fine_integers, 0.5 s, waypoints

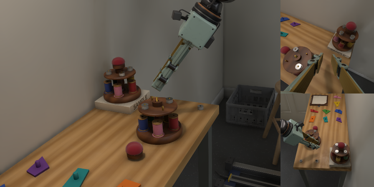R 651 -618 122, 22 -55 -80, -94 -35 -2, 35. Camera 1490 -179 487, -78 -48 -39, -49 87 -9
65072,-61760,12208,22102,-15425,7430,3539

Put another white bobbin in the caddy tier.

58287,-62568,5296,20578,-16327,7256,3539
